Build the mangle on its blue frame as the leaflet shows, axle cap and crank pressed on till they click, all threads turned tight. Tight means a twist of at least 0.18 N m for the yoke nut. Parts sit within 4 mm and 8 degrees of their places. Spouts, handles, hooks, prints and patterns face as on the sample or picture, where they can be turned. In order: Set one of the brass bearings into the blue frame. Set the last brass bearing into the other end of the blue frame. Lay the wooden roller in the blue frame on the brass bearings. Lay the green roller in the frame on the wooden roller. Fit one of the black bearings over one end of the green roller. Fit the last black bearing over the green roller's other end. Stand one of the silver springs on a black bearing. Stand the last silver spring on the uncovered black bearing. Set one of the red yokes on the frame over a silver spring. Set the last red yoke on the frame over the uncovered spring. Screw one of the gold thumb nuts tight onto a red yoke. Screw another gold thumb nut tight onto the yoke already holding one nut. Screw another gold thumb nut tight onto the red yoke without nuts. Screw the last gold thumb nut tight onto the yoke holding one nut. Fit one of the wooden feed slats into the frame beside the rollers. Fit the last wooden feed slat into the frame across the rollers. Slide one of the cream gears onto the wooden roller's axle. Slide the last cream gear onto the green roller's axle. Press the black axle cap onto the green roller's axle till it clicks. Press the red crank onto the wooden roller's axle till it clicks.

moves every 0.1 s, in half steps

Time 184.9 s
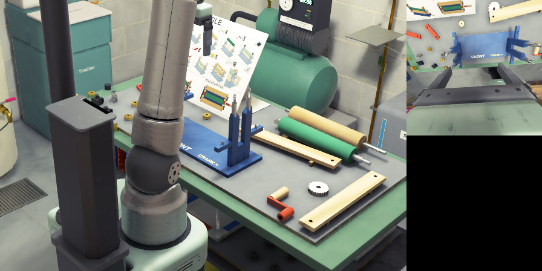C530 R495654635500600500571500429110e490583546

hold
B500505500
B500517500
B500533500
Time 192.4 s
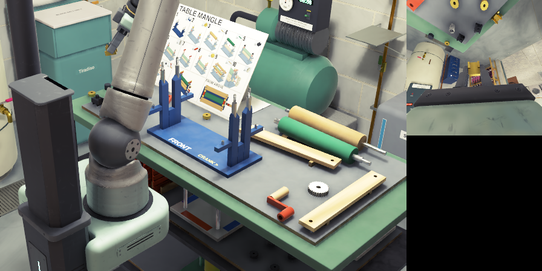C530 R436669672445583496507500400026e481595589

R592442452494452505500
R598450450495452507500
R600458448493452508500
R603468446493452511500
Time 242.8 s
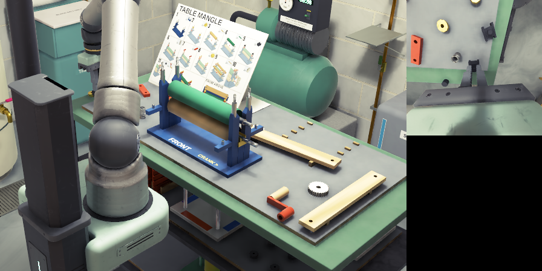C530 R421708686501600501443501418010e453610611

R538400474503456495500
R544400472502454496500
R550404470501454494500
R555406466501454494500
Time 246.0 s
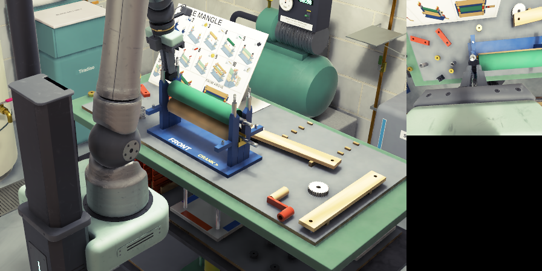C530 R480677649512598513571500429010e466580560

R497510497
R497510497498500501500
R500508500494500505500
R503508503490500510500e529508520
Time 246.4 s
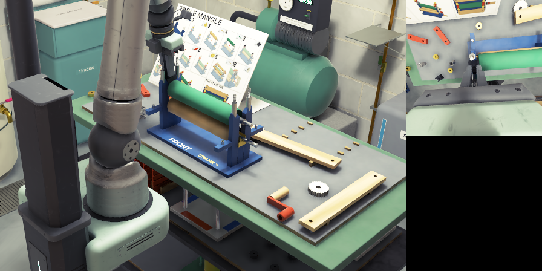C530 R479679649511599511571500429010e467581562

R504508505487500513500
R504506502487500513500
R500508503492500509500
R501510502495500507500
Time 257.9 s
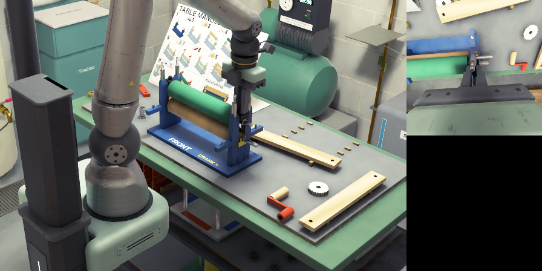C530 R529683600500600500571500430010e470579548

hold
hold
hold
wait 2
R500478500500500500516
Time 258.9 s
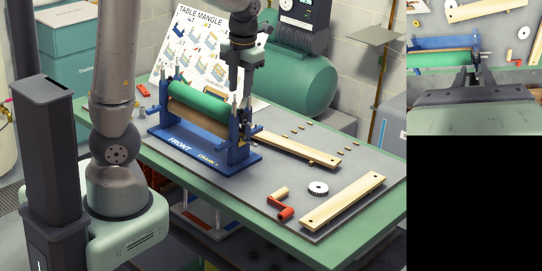C530 R528670601500600500573500431036e461578546

R438408529500492500500
R422424537500492500500e435502496
R409440543498492501500
R402458550498492501500
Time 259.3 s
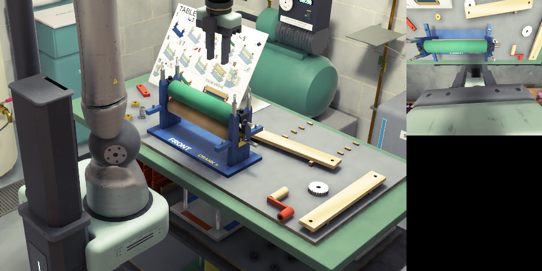C530 R510649609501600500577499436036e447578544

R399472553501492502500
R397488557501492502500
R397502560500492500500
R402518563498492501500
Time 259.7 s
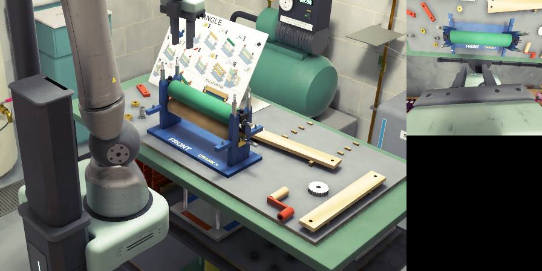C530 R487646621501600500581499441036e442579543

R405530563501492502500
R413544564501494502500
R419556565501492502500
R430568566501492502500
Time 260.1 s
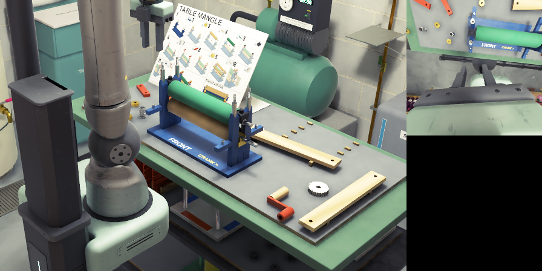C530 R469654633501600500584499445036e453578548

R437578566501492502500e624516572
R452588564501494502500
R465596562
R474602557500498500500
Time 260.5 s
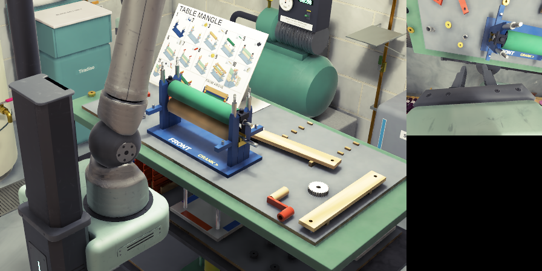C530 R455674649500600500586500449036e477584567

R487606554
R502612550
R509610544e531554580
R514598537e528550567
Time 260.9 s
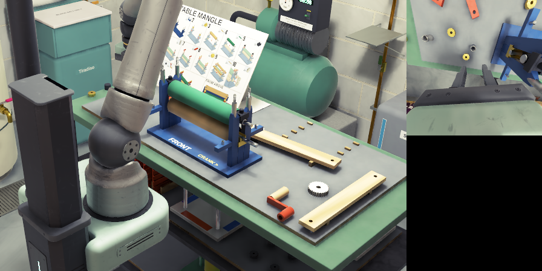C530 R454698660500600499587500450036e485595587

R519584531e520544553
R516560520e512532534
R510538512e506520521
R507518505502500499500e505508509
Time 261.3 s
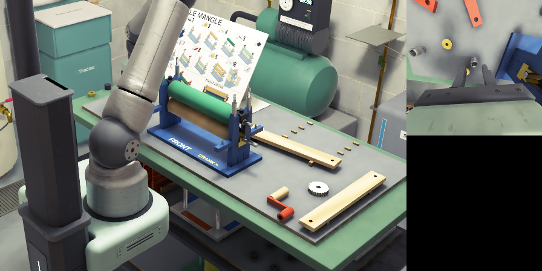C530 R457712665500600500587500450036e488603596

hold
hold
hold
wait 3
R501516502
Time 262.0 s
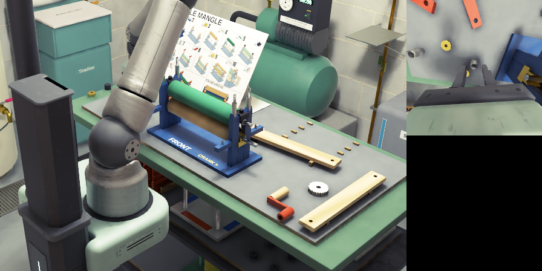C530 R457713665500600500587500450036e488603597

R501530502
R500532503
R501526502
R501516502
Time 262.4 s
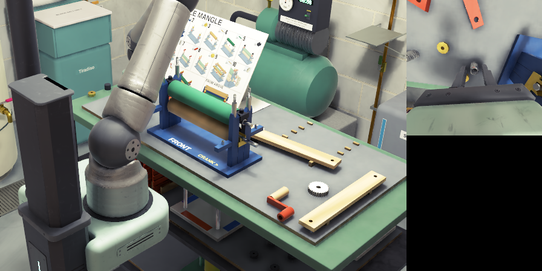C530 R457719665500600500587500450036e488606600

hold
hold
hold
R500500500500500500464
hold
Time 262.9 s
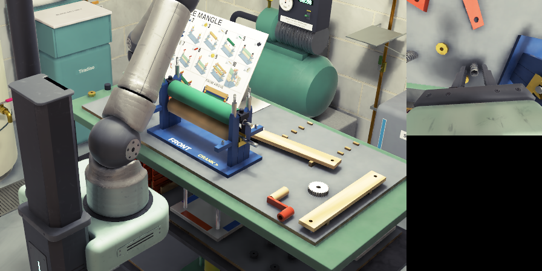C530 R457720666500600500587500450035e488607600

hold
hold
hold
hold
R502478499
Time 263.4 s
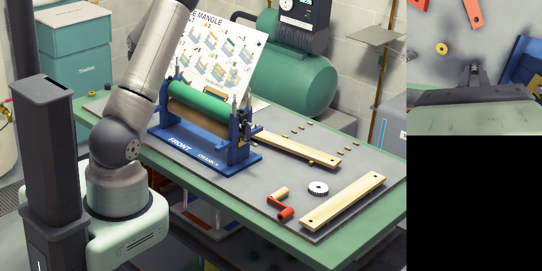C530 R457719665500600500587500450019e488607600

R503450497500502500500
R508418494500508500500
R515398490500512500500
R520386487500512500500e493454437
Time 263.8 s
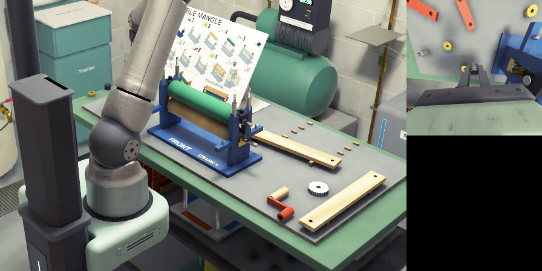C530 R459703664500600501584500446019e486598591

R522384485500512500500e490458436
R525386483498514501500e483460437
R527386479498514501500e478462438
R537392473500514500500e476466438
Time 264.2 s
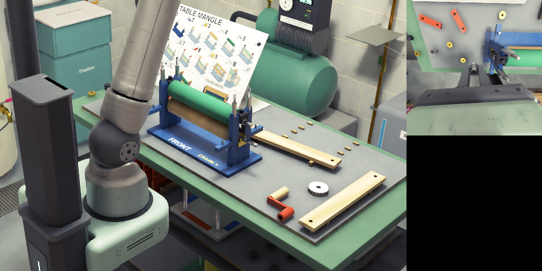C530 R464677660500600501578501437019e483589576

R548400467499512498500e476468438
R562428456500512500500
R571468451498512501500
R549522466498508501500
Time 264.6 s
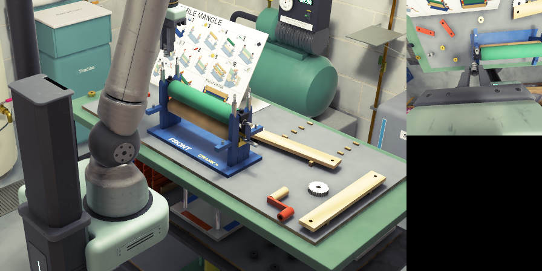C530 R479662650500600501571501430019e478583563

R518564488
R502564499
R500540500
R500518500
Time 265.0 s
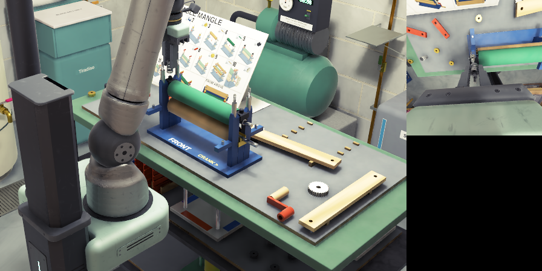C530 R480674649499600500571500429019e480584564

R500506500
hold
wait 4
R501502502
R501506502
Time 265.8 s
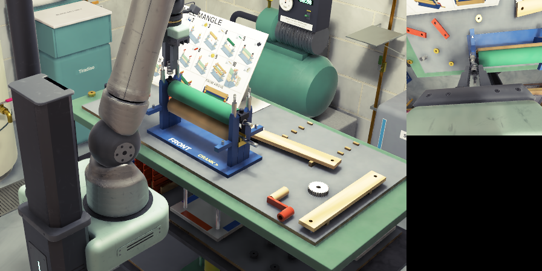C530 R480674650500600500571500429019e481584565

R501510502502500499500
R500510500
R500510500
R500512500
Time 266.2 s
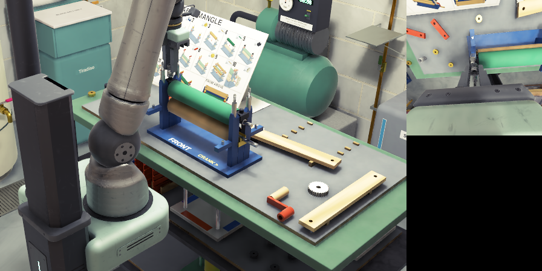C530 R480677650500600501571501429019e481584565

R500512500
R500510500
R500510500
R500508500
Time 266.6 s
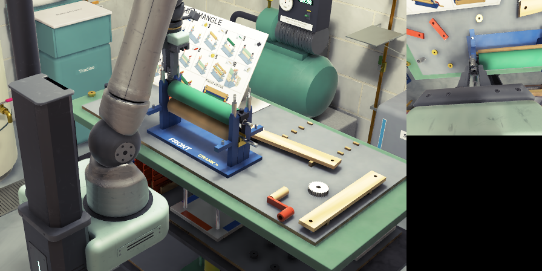C530 R480679650500600501571501429019e482585566

hold
hold
R500502500500500500510
hold
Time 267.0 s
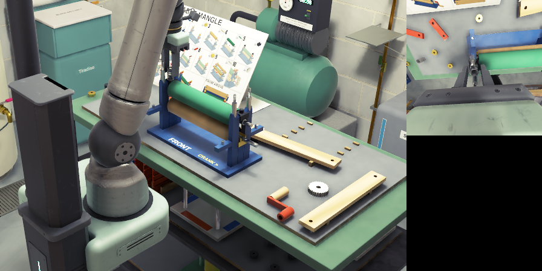C530 R480679650500600501571500429029e482585566

hold
hold
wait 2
R500482500500500500507
R497462503
